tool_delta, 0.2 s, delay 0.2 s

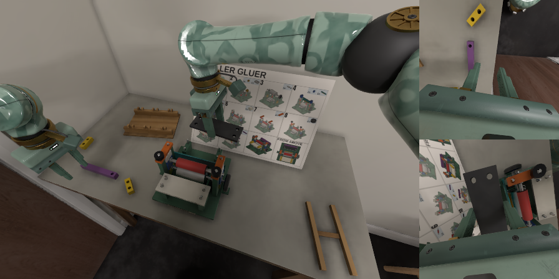R 18 345 356, 19 98 -8, -41 1 -91, 55. L -362 404 250, 0 100 0, -45 0 -89, 35. Base. Head 0 49. Camera 535, 0 75 66, 100 0 0

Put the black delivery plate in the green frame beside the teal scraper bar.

R500500500500500500490 L500500500500500500500 B512484571
